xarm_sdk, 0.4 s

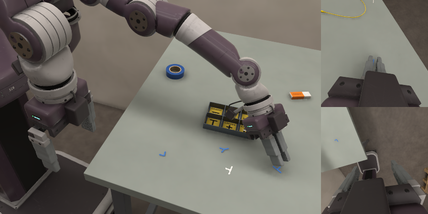R 411 -189 198, 0 0 -100, 0 -100 0, 94. L 772 95 42, 61 -29 -74, -44 -90 -1, 13. Camera 719 -446 632, -32 66 -68, 89 45 1
right.set_servo_cartesian([411.5, -189.4, 197.9, -180.0, 0.1, 0.0])
right.set_gripper_position(850)
left.set_servo_cartesian([772.5, 95.2, 42.2, -179.6, -42.5, -26.4])
left.set_gripper_position(115)

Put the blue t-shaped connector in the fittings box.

right.set_servo_cartesian([411.6, -189.3, 197.8, -180.0, 0.0, 0.0])
left.set_servo_cartesian([772.0, 96.3, 33.4, -179.5, -42.8, -26.4])
